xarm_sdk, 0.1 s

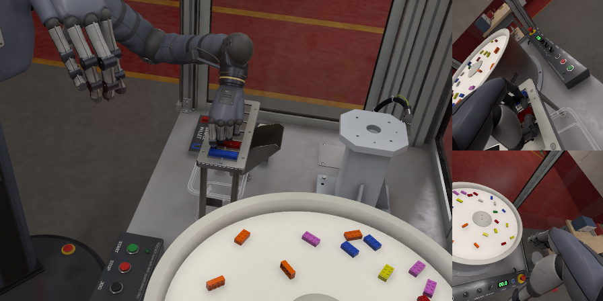R 611 -11 1379, 0 0 -100, 100 0 0, 96, tips 15 -12 123, 21 106 124, 4 106 125, -13 107 122, -28 104 102. L 451 373 970, 4 -6 -100, -60 80 -7, 4, tips 18 -34 106, 18 -60 108, 7 -45 63, -10 -43 56, -22 -42 51. Base. Camera 1146 -297 1721, -55 56 -62, 68 73 6
right.set_servo_cartesian([611.3, -11.4, 1378.6, -180.0, 0.0, 90.0])
right.set_gripper_position(850)
right.move_thumb(14.9, -12.0, 123.1)
right.move_index(21.1, 105.6, 124.2)
right.move_middle(4.0, 106.3, 125.3)
right.move_ring(-12.5, 106.7, 121.6)
right.move_little(-28.1, 104.3, 102.2)
left.set_servo_cartesian([451.2, 373.5, 970.2, -175.7, -0.3, -143.0])
left.set_gripper_position(34)
left.move_thumb(17.9, -33.5, 106.5)
left.move_index(18.3, -59.8, 108.0)
left.move_middle(6.5, -45.0, 62.6)
left.move_ring(-10.0, -42.5, 56.0)
left.move_little(-21.8, -41.8, 50.5)
base.move(0.0, 0.0, 0.0)

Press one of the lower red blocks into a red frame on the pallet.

right.set_servo_cartesian([611.2, -11.2, 1378.7, -180.0, 0.0, 90.0])
left.set_servo_cartesian([452.2, 373.8, 972.0, -176.4, -0.4, -143.0])
left.set_gripper_position(2)
left.move_thumb(18.9, -44.0, 100.4)
left.move_index(19.9, -48.8, 102.0)
left.move_middle(6.5, -45.4, 61.2)
left.move_ring(-10.1, -43.1, 55.4)
left.move_little(-21.8, -42.8, 49.5)
